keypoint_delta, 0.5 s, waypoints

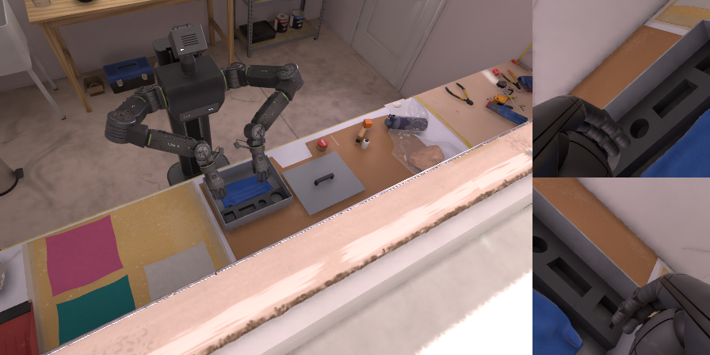R -112 1134 695, 4 100 3, 53 0 -85, 36, tips 12 15 105, 18 63 106, 3 64 106, -11 64 102, -24 66 91. L 39 1134 775, -5 100 -2, -42 0 91, 36, tips 12 -15 104, 18 -63 105, 3 -64 105, -11 -64 102, -23 -66 92. Base. Camera 1248, 6 83 56, 100 -7 0

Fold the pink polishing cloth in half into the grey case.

R499500501499500502504499495t500500500i500500500m500500499r500500500l500500500 L498500500500499503503499495t500500500i500501500m500500500r500500500l500500500 B493398499
